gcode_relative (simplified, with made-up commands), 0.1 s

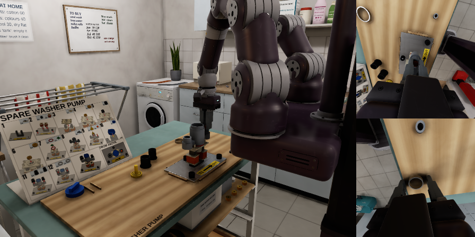R 286 -303 27, -1 0 -100, 100 0 -1, 56. L 362 -65 162, 0 0 -100, -100 0 0, 14. Base. Camera -159 744 482, 61 -74 -29, -77 -63 -1

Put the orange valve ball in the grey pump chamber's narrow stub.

T1 G91 G1 X-0.1 Y-0.4 Z-0.3 A0.1 B0.1 C0.0 S56.1
T2 G91 G1 X0.0 Y0.0 Z0.0 A-0.1 B0.1 C0.0 S9.8
